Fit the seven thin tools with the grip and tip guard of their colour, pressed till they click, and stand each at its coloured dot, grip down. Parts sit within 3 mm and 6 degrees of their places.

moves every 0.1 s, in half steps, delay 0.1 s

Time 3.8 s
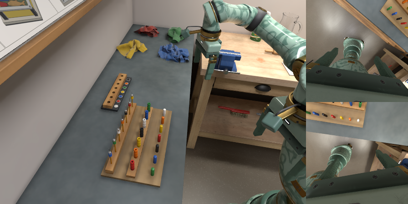C542 R554613420501600500482500598110e609576463 L573600317500600500481500598110e593546248

hold
B500497502
B500490507
R500500502 B500482514
B501473520
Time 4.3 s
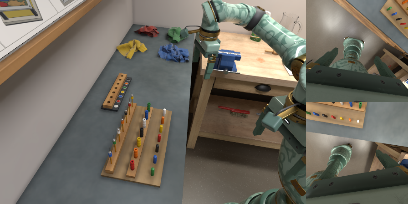C542 R552613421501600500480500598110e608576464 L572600318500600501480499598110e594546249

B501465525
L500498502 B501460529
B502457532
B502455533
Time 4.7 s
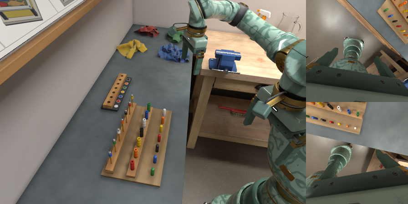C542 R542613428501600500472500596110e595576474 L570600328500600500472500596110e597546259

B502456532
B502459530
B501463527
B500471521
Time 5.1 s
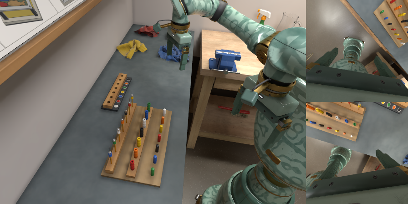C542 R528613435501600500463500593110e576576486 L566600337500600500463500593110e600545271

B500479515
B501488509
hold
hold
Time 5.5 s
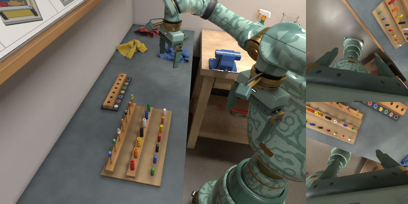C542 R522613437501600500460501591110e567576491 L564600341500600500459500591110e601545278

hold
hold
L500500502
hold
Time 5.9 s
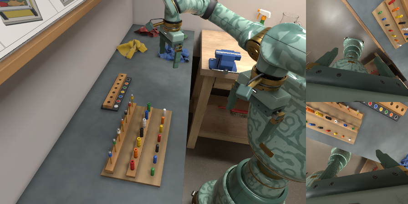C542 R523613437501600500460500591110e566576491 L565600341500600500459500591110e601545278

hold
hold
hold
hold
R499506484500504502460
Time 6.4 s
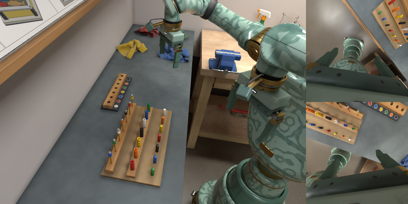C542 R523613437501600500460500591110e566576491 L564600341500600500459500591110e601546278

R495516466500508506460
R490528445499512508460e475490482
R488538423499514508460
R485546411499514508460
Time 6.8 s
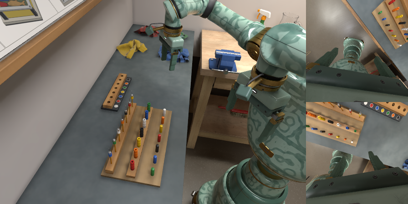C542 R521616430497600500465499594068e563574489 L565600341500600500459500591110e601546278

R485546405497514510500
R487546405497516512500
R487546405497518512500
R485548405495520512500
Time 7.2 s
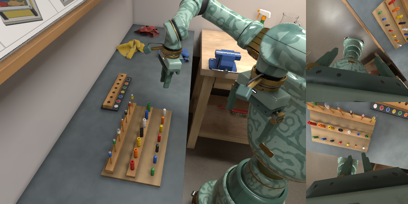C542 R518627410491600501476497597028e551567476 L564600341500600500459500591110e601546278

R485548405495518512500
R486546403495518514500
R486546403497520514500
R487546405497518512500
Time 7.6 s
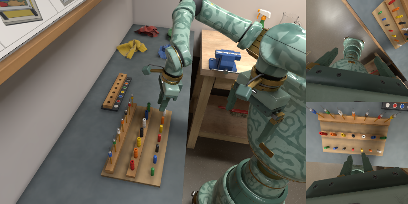C542 R515638390482598502491497600028e540563456 L564600341500600500459500591110e601546278

R487548405495518512500
R487548405495518512500
R487546407497516510500
R487546407497514510500
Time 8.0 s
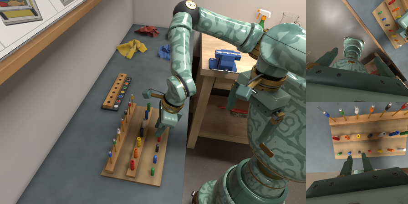C542 R512647372475597504504497600028e532566433 L564600341500600500459500591110e601546278

R489546413497514510500
R493542430499512508500
R494536450498510506500
R496526472
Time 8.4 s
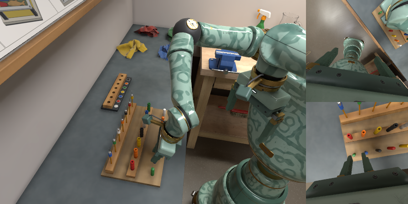C542 R508658351468595507516499599028e532573411 L564600341500600500459500591110e601546278

R497516490
R500508498
hold
hold
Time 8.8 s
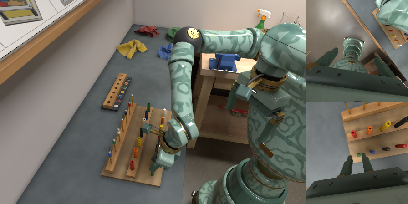C542 R508663347467594507519500598028e532576407 L564600341500600500459500591110e601546278

hold
R500498500
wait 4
R498508504
R495520508
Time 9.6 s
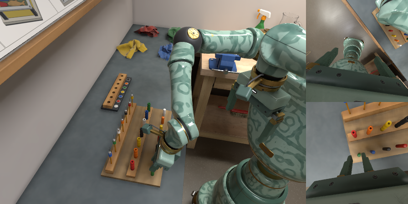C542 R508663347467594506518500598028e532576407 L564600341500600500459500591110e601546278

R495526508
R496528506
R500536502500500502500
R502542500
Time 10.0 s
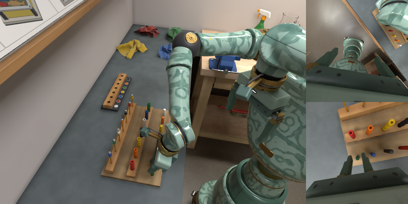C542 R506669349467594507518500598028e532580407 L564600341500600500459500591110e601546278

R500536500
R500524502
R502512502
R502504500
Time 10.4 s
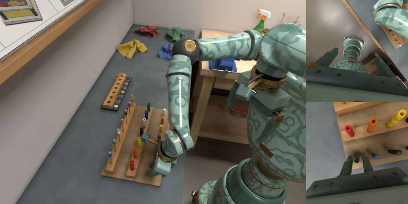C542 R506676349466594507518500598028e532585406 L564600341500600500459500591110e601546278

hold
R500498500500500500472
hold
hold
hold
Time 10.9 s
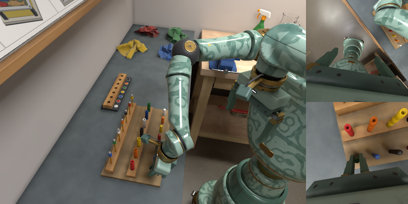C542 R507676349466594507518500598015e532586405 L564600341500600500459500591110e601546278

hold
hold
R500484500
R498466502
R487448509e499460514
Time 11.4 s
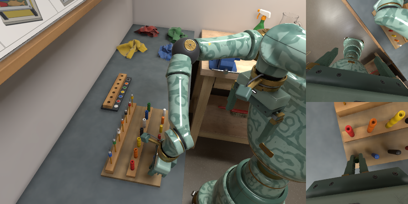C542 R506674349466594506518500598012e532585406 L564600341500600500459500591110e601546278

R471438516
R452436528
R437436537
R429436542
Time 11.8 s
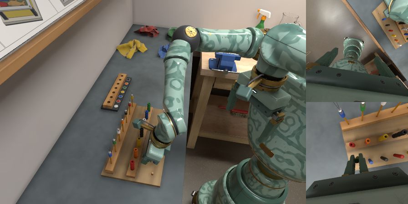C542 R498661353466594506518500598012e531577411 L565600341500600500459500591110e601545278

R429438542
R431438542
R431438542
R435452537
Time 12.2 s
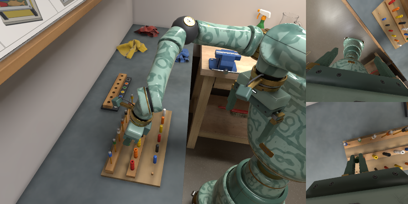C542 R484649361466594506518500598012e531573420 L564600341500600500459500591110e601546278

R444468532
R462490523
R477504514
R491508507
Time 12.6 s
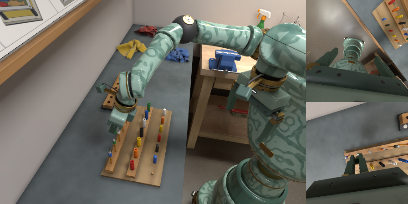C542 R472642368466594506518500598012e531573422 L564600341500600500459500591110e601545278

R498504502
R502502500
hold
hold
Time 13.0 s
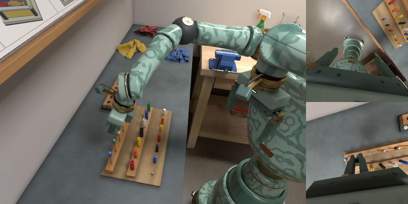C542 R471643369466594507518500598012e530574422 L564600341500600500459500591110e601545278

hold
R502504498
R502512496
R502526496
R502536498
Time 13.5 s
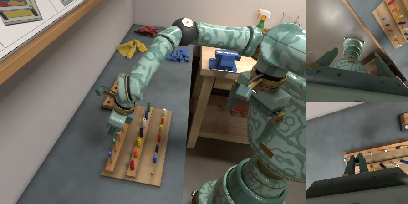C542 R471645368466594506518500598012e530575421 L564600341500600500459500591110e601545278

R502534500
R502528500
R502530500
R502530500
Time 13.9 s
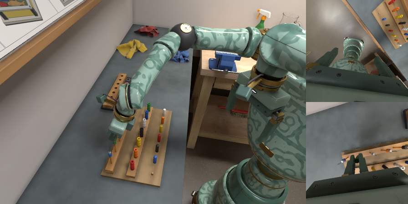C542 R471653368466594507518500598012e530579420 L564600341500600500459500591110e601545278

R502520500
hold
hold
R500504504
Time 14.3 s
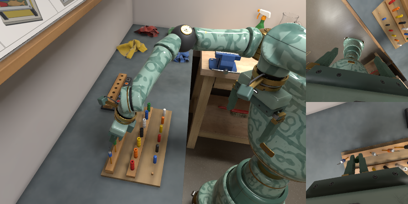C542 R471654367465593506518500598012e530580420 L565600341500600500459500591110e601545278

R502484504e500484502
R502454502
R506430502
R519438509
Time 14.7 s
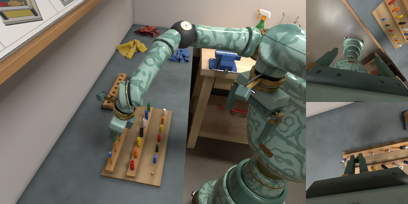C542 R471648368466594506518500598012e530577421 L564600341500600500459500591110e601546278

R530458522
R543476543
R555484562
R554484578
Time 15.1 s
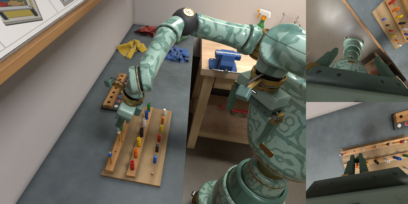C542 R479639375466594506518500598012e531570430 L564600341500600501459500591110e601546278

R545486589e525478590
R539488593e531486594
R537488593
R538488595
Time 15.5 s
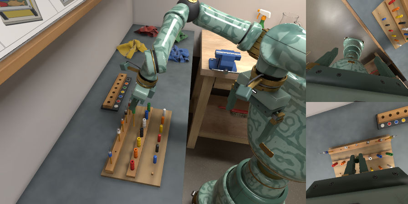C542 R489637394466594506518501598012e537565451 L564600341500600500459500591110e601546278

R538490597e546528595
R540492597e554538596
R538494595
R533496586
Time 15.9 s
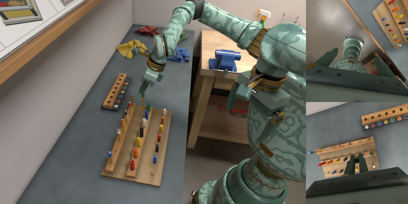C542 R496635412466594505518501598012e547570472 L564600341500600500459499591110e601545278

R530500572
R520508549
R510514525
R505512512
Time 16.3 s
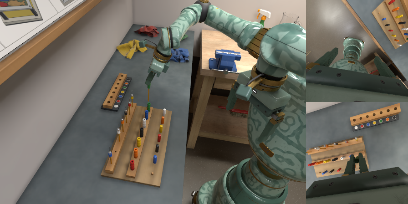C542 R502635427466594505518501598012e558577485 L565600341500600500459500591110e601545278

hold
R500500500
R500500500
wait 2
R504504496
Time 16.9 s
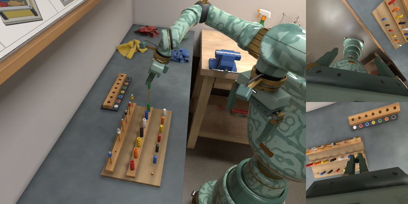C542 R503636428467594506518500598012e559579486 L564600341500600500459500591110e601545278

R506510494
R504516494
R502522498
R500530500
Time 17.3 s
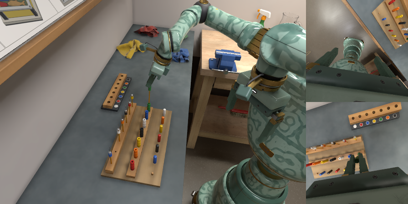C542 R503639427467594506518500598012e558579486 L564600341500600500459500591110e601545278

R500538500500500502500
R500538500
R502540502
R502540502500500498500
